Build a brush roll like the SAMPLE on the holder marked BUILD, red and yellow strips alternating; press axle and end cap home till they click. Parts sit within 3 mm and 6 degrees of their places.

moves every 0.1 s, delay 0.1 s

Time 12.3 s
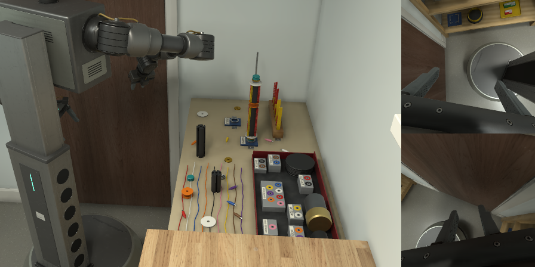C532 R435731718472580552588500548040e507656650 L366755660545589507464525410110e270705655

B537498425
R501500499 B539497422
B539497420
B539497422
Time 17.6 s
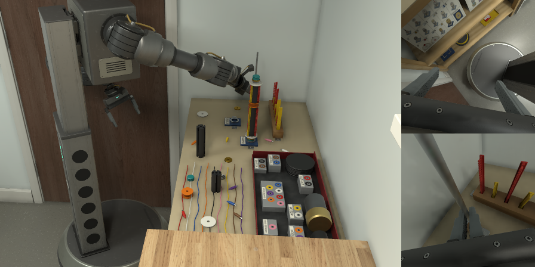C532 R568739724563561548561500420007e519670630 L420755682542589481421525444110e337705730

R500474500
R500468500
R500479499
hold
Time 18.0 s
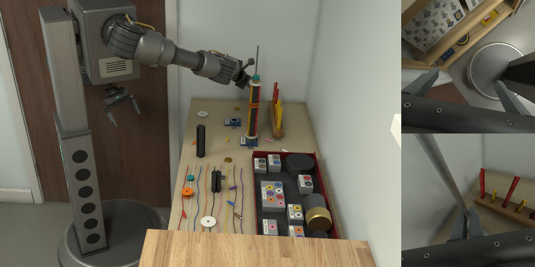C532 R568730724563561548561500420007e522666627 L420755682542589481421525444110e337705730

hold
hold
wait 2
R500500500
hold
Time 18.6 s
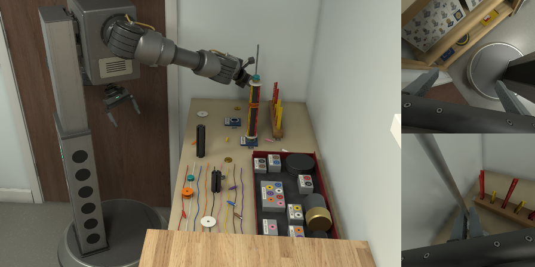C532 R569730724563561548561500420007e522666627 L420755682542589481421525444110e337705730

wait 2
R484500488
R468500476
R459500469
R459499469
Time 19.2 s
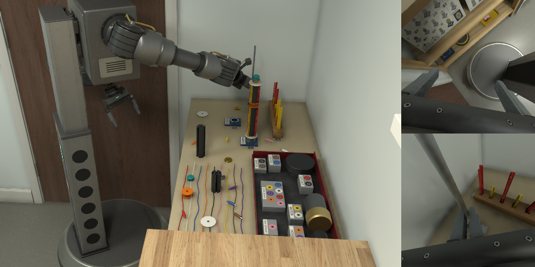C532 R561730718563561548561500420007e525668618 L420755682542589481421525444110e337705730

R460500469
R460501470
R459500470
R460500470
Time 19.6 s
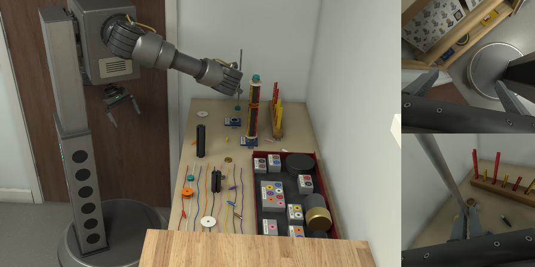C532 R547730707563561548561500421007e526670610 L420755682542589481421525444110e337705730

R466500473499501500500
R472501479
R480500486
R485500489
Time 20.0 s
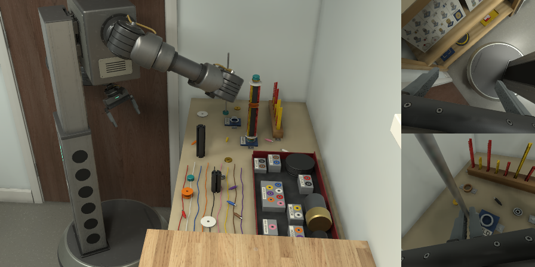C532 R533730697563562547560500420007e526672603 L420755682542589481421525444110e337705730

R491500493
R495500495
R497500498
hold
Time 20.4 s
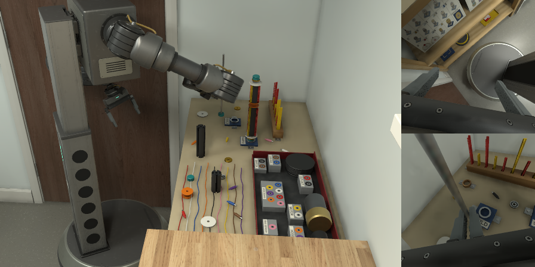C532 R529730694563562547560500420007e526672602 L420755682542589481421525444110e337705730

hold
hold
hold
R515501498
R529502497
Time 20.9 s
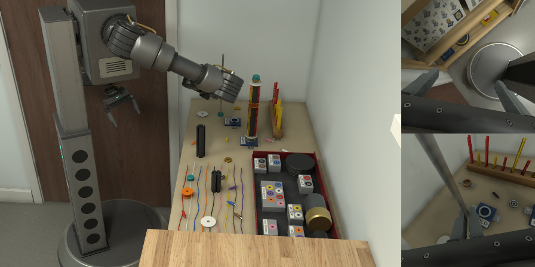C532 R528730694563562547560500420007e526672602 L420755682542589481421525444110e337705730

R538503497
R535504497
R524507498
R512509499
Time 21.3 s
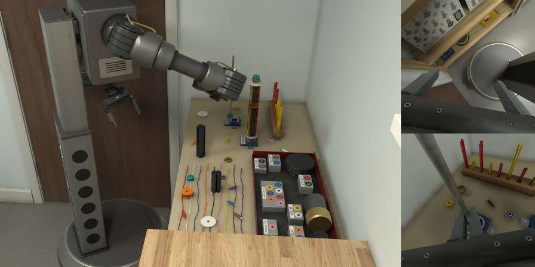C532 R542732692563562547560500420007e529667599 L420755682542589481421525444110e337705730

R503511500
R501510500
hold
hold
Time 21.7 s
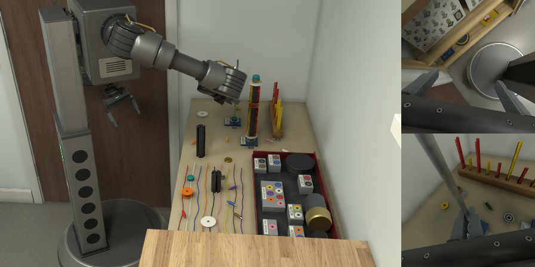C532 R544736693563562547560500420007e529667600 L420755682542589481421525444110e337705730

hold
hold
R499503500
R499507500
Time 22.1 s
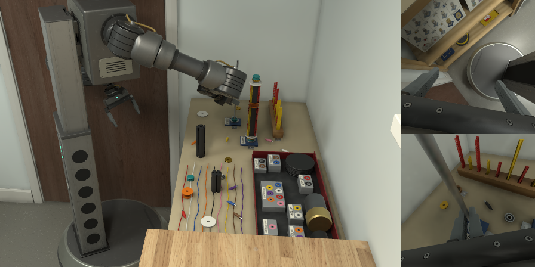C532 R544736692563562547560500420007e528667600 L420755682542589481421525444110e337705730

R499509499
R500512499
R500515500
R499517500
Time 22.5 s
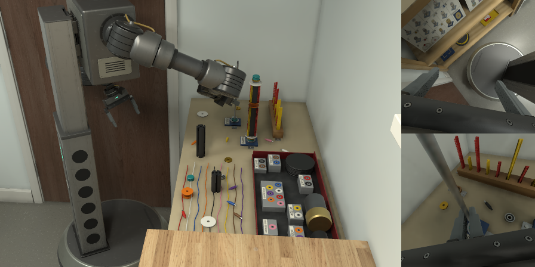C532 R544737692564561547560500420007e528667601 L420755682542589481421525444110e337705730

R499518499499499501500
hold
hold
hold
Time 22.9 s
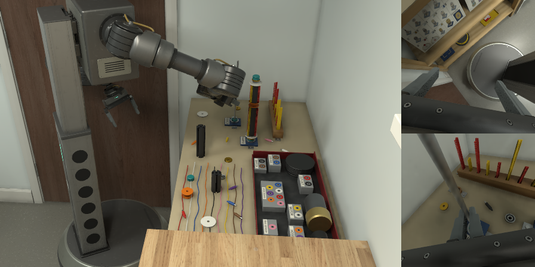C532 R544737692565559548560500420007e529667601 L420755682542589481421526444110e337705731

R498512499
R499507499
R499501500
R499496500
R499495500
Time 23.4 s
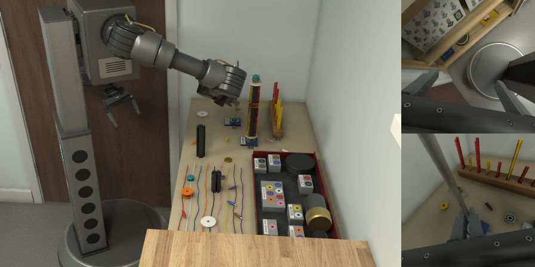C532 R544737692564560548560500420007e529667600 L420755682542589481421525444110e337705730

hold
hold
R499497500
R499500500500500500527
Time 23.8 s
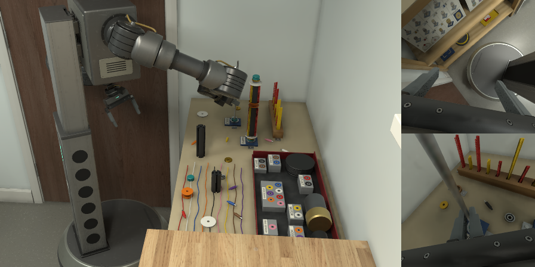C532 R544737692563561548560500420007e529667600 L420755682542589481421525444110e336705730

hold
hold
hold
hold
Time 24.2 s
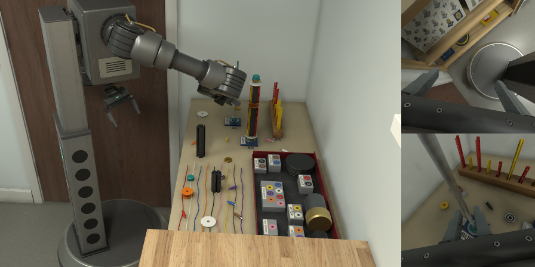C532 R544737693563561548560500420031e528667600 L420755682542589481421525444110e337705730

hold
R497501497
R487498490
R476496484500501500512
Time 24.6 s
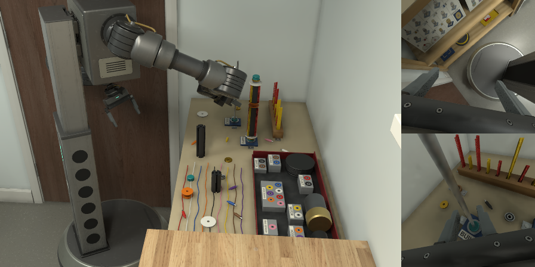C532 R543737692563561548560500420034e529667600 L420755682542589481421525444110e337705730

R471498491
R472503506499502501500
R477509527498503502500
R485513542498505503500
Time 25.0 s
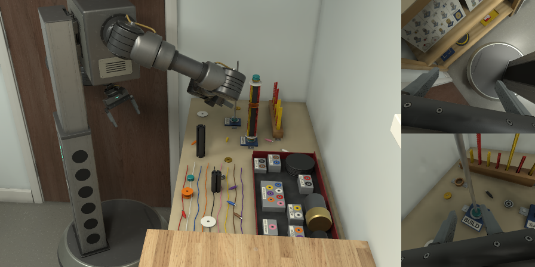C532 R532737692563563545558500419046e526672602 L420755682542589481421525444110e337705730

R502516549498506503500
R518516548498506503500
R529515544499505503500
R533515540499505503500
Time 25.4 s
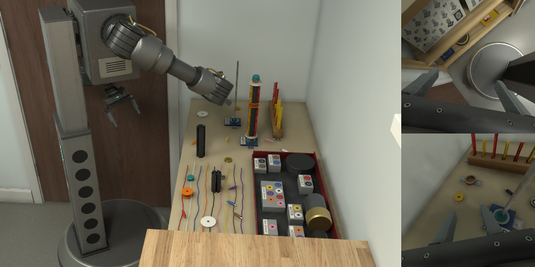C532 R535743709564566539552500415046e518681614 L420755682542589481421525444110e337705730

R535515538499505502500
R533516536498505502500
R524519527499504502500
R514521515
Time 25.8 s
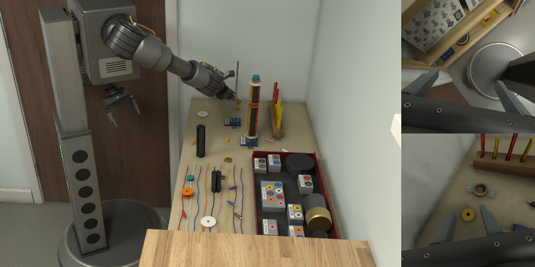C532 R547750724564569533546500411046e510681633 L420755682542589481421525444110e337705730

R506516505
hold
hold
hold
